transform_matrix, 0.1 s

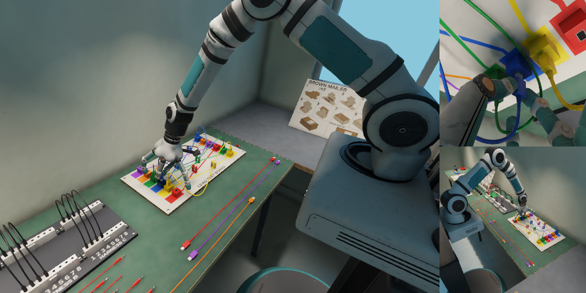R 651 72 824, 22 18 -96, 20 95 23, 40, tips 0 -5 145, 110 -36 130, 5 20 150, -34 47 147, -112 -36 129. Base. Camera 162 532 1367, 41 -74 -54, -85 -52 7
matrix: -0.955 0.203 0.217 0.651 0.244 0.953 0.181 0.072 -0.170 0.226 -0.959 0.824; gripper: 0.040; thumb: 0.000 -0.005 0.145; index: 0.110 -0.036 0.130; middle: 0.005 0.020 0.150; ring: -0.034 0.047 0.147; little: -0.112 -0.036 0.129
base: 0.000 0.000 0.000

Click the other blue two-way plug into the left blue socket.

matrix: -0.955 0.203 0.217 0.651 0.244 0.953 0.181 0.073 -0.170 0.226 -0.959 0.822; gripper: 0.025; thumb: 0.000 0.007 0.138; index: 0.111 -0.036 0.129; middle: -0.002 -0.002 0.139
